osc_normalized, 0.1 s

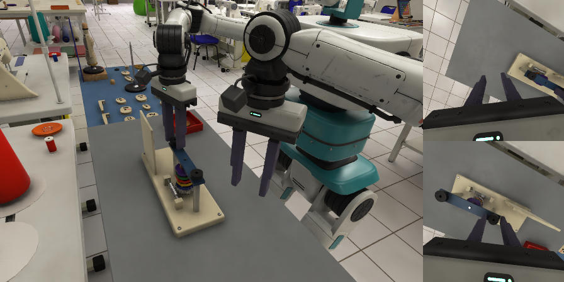R 483 -77 147, 0 1 -100, 28 -96 -1, 40. L 434 206 206, 0 1 -100, 57 -82 0, 44. Base. Camera 673 502 532, -39 -75 -54, -90 44 4

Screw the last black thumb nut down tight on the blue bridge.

[-0.001, 0.002, -0.002, 0.005, -0.013, 0.096, 1.00, 0.000, 0.000, 0.000, 0.000, 0.000, 0.000, 0.32, 0.000, 0.000, 0.000]
